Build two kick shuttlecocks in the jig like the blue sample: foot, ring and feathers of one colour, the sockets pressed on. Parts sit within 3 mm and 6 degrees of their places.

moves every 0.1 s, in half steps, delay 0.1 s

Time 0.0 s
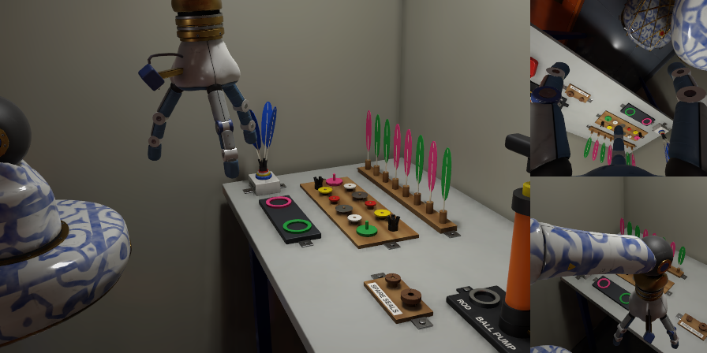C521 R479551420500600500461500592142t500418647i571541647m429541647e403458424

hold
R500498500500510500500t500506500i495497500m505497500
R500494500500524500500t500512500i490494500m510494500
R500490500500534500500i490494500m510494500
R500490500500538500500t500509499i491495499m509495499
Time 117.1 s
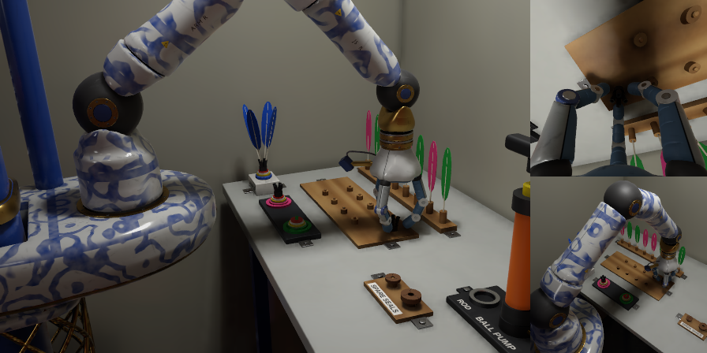C521 R555609480500600499563501578031t500477647i521512647m479512647e497490471

R500500500
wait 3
Rt500506500i495497500m504498500
hold
Rt500506500i495497500m504498500
Rt500506500i495497500m505497500
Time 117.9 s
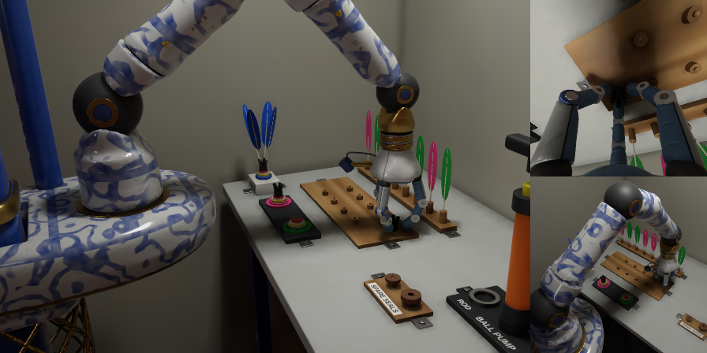C521 R555610480500600499563500578025t500481647i518510647m481511647e497490471

Rt500506500i495497500
Rt500506500i495497500m504497500
Rt500501500i499500500m505497500
Rt500504498i494497497m505497498
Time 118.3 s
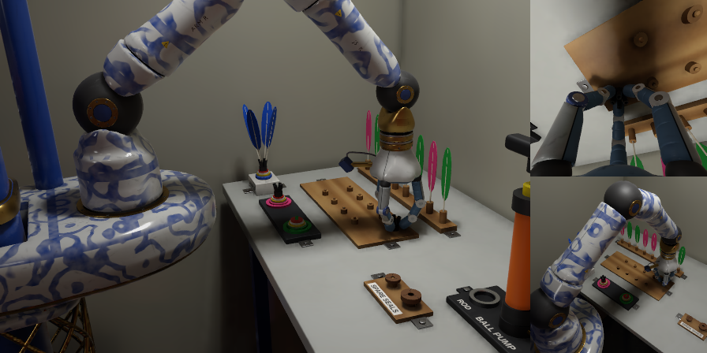C521 R555610480500600499563500578015t500486647i514508648m485509647e497490471

Rt500510494i487492492m512493493
Rt500515492i482489488m516491489
R500494500t500511494i486491492m513493492
R500484500t500511495i486492492m514492492
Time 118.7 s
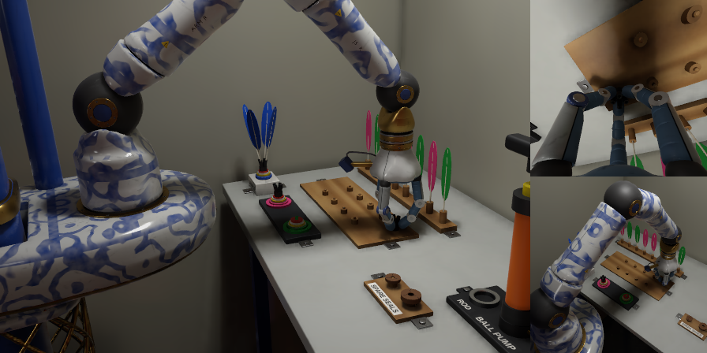C521 R554609480500600499563501578011t500488646i512507646m487508646e497490471

R493468502500502500500t500510495i487494493m513492492
R479450505500506500500
R455450511500514500500
R425470519500522500500
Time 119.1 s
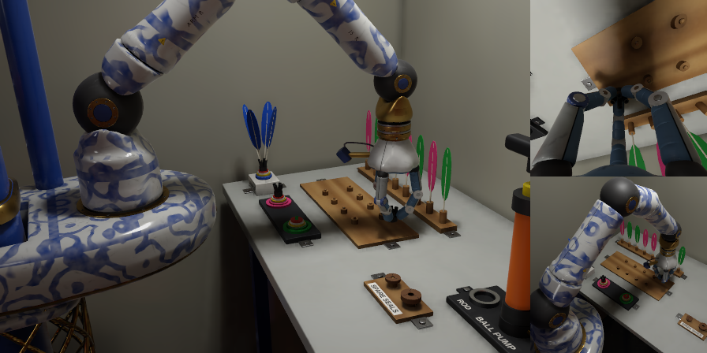C521 R553603481500600499564500577011t500488646i512506646m487508646e493486471

R406490522500526500500t500511494i485493492m515491491
R399498524502528501500t500513494i483492491m517490490
R404498522501528503500t500514492i481491489m518489488
R411498520499526502500
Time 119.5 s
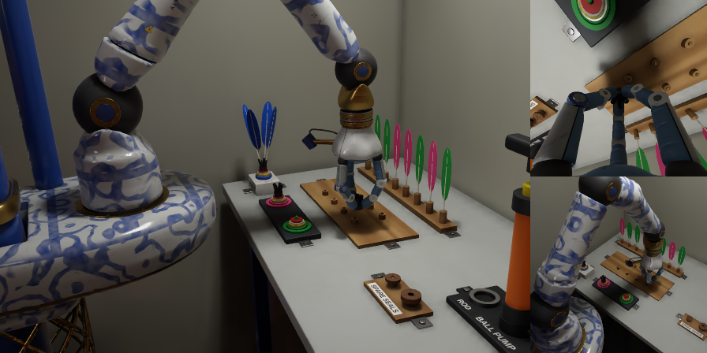C521 R535599485501600500576499564011t500488646i512506646m487508646e482475474

R430500516499520502500i482492489
R455500511499512502500t500511494i484493491m516491491
R477500504499506502500t500509495i486494492m514492492
R490500503500504500500t500509496i487495493
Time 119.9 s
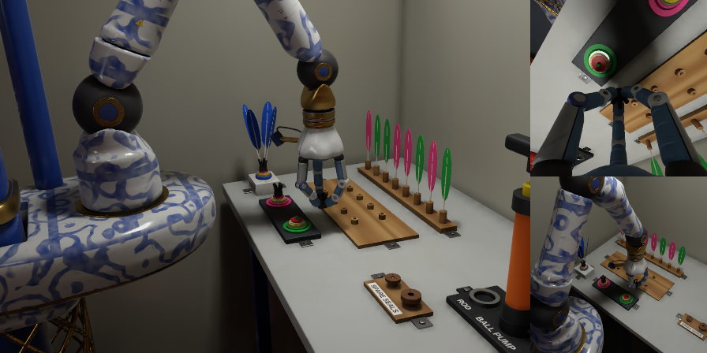C521 R520599488500600500585500552010t500489646i511506646m486508646e473471477

R495500502
hold
hold
hold
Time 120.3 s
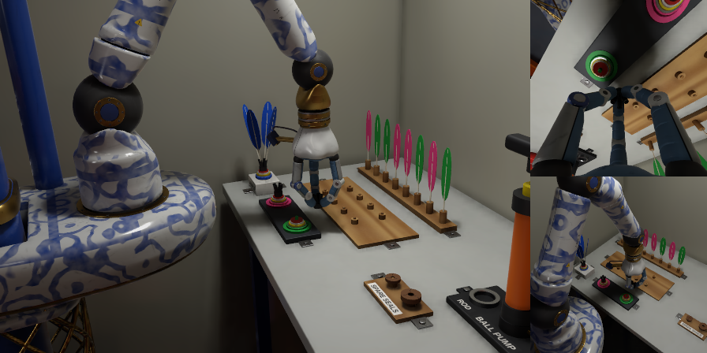C521 R518599488500600500586500551011t500488646i511506646m486508646e473470477

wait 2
R491500496503500503500
R478502492508500507500
R461502485513500511500
R453504484514500514500
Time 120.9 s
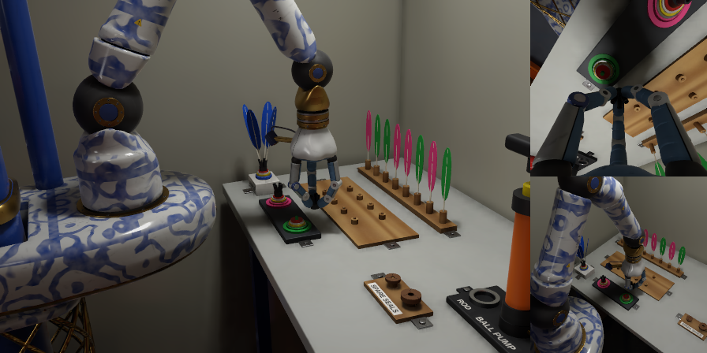C521 R516600487498600502586501551011t500488646i511506646m486508646e473470475

R462508488511502511500
R479514492i487496493
R493512497501500503500
hold
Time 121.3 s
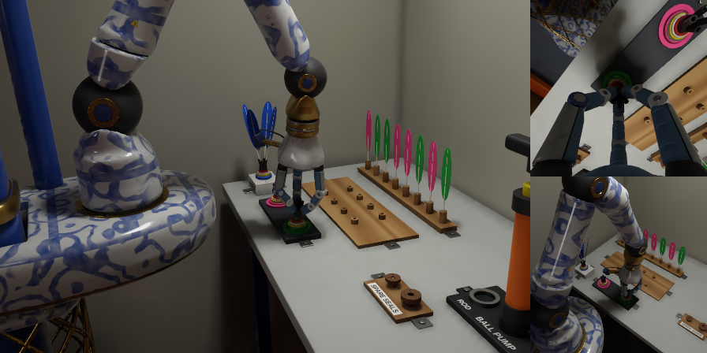C521 R509601485491599509586503550011t500488646i511506646m486508646e473469470

R498502499501500503500
hold
R500500500500500500500
hold
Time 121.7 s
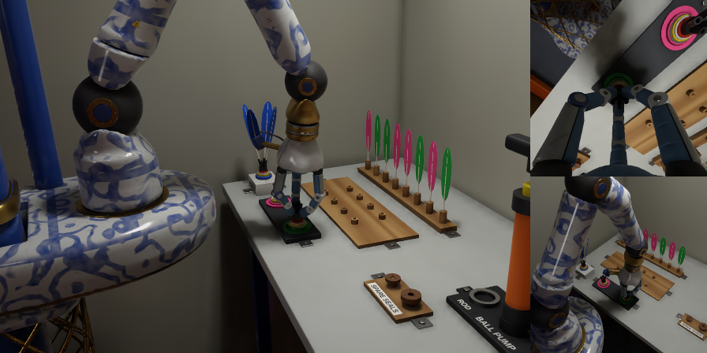C521 R508602485490599510586504551011t500489646i511507646m486508646e474470470

hold
R503502499
hold
R500504500t499510495i486495493m516491491
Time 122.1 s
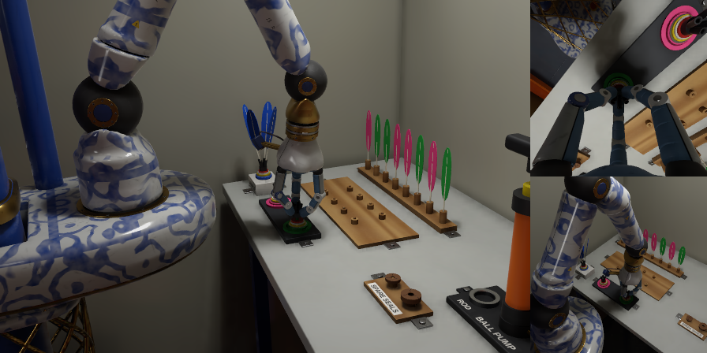C521 R508602485490599509586504551011t500489646i511507646m486508646e474470470

R500506500t499511494i485494492m517490490
R500510500t499513493i483493490m519489488
R502514501t499513493i482493490m520489488
R502516501
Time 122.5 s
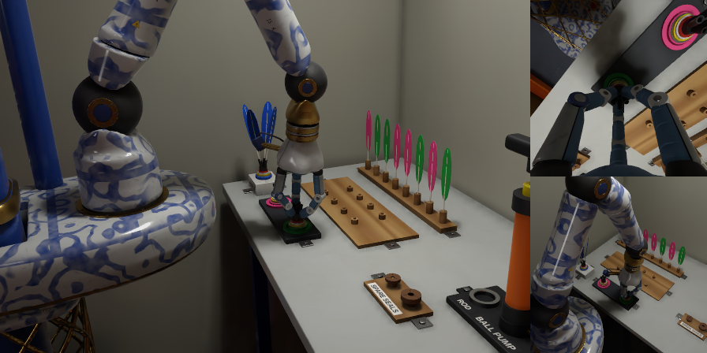C521 R508603485490599509586504551010t500489646i511507646m486508646e475470470

R502518501t499512493
R502522501t500513493i482490489m518490489
R502524501
R500524500
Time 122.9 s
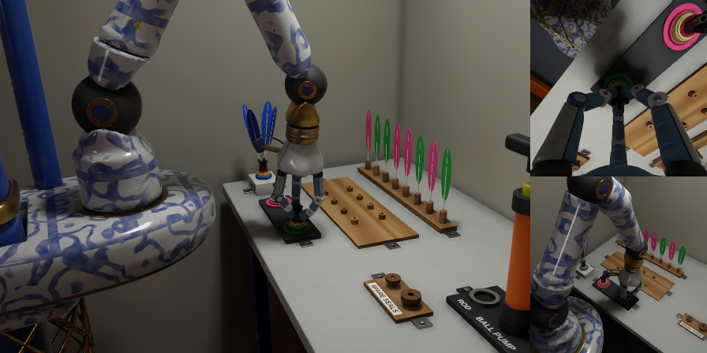C521 R508604485490599510586504551010t500489645i511506645m486507646e476471470

R500522500
hold
hold
R502514501
